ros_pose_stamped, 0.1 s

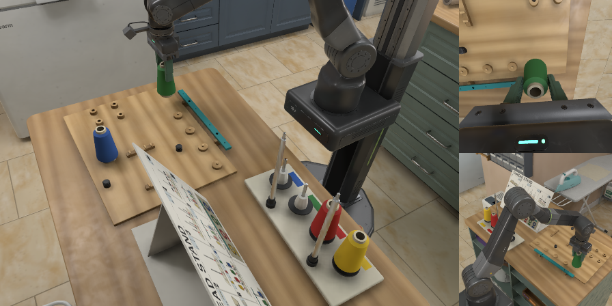R 555 -233 127, 1 0 -100, 0 -100 0, 45. Base. Camera 902 659 764, -38 -58 -72, -86 52 4
pose: {position: {x: 0.5548, y: -0.2330, z: 0.1267}, orientation: {x: 1.000, y: 0.002, z: 0.003, w: 0.002}}
gripper: {position: 0.0452}
base: {forward: 0.0000, left: 0.0000, turn_left: 0.000}

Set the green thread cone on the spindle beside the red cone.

pose: {position: {x: 0.5409, y: -0.1819, z: 0.1436}, orientation: {x: 1.000, y: 0.001, z: 0.002, w: 0.000}}
gripper: {position: 0.0402}
base: {forward: -0.0001, left: 0.0002, turn_left: 0.000}
